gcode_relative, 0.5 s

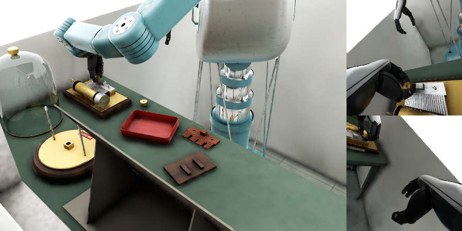R 323 -89 95, 0 0 -100, 100 0 0, 55, tips 15 12 124, 21 82 126, 4 82 125. L 471 198 69, 0 0 -100, -10 100 0, 15, tips 17 -31 124, 24 -62 125, 7 -61 125. Base. Camera -24 1140 617, 19 -80 -57, -98 -22 -1

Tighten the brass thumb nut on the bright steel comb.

T1 G91 G1 X0.0 Y0.0 Z0.0 A0.0 B0.0 C0.0 S55.2
T2 G91 G1 X-0.9 Y-0.8 Z0.8 A-0.2 B-0.3 C-46.1 S0.7
